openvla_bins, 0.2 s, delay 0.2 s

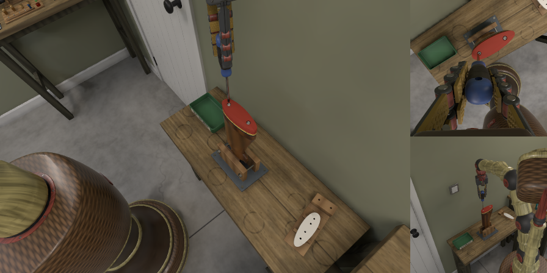R 41 -173 460, 15 50 85, 12 85 -52, 30. Base. Camera 813, -13 -50 -86

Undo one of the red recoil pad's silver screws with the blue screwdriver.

129 128 128 141 170 203 0 128 128 128
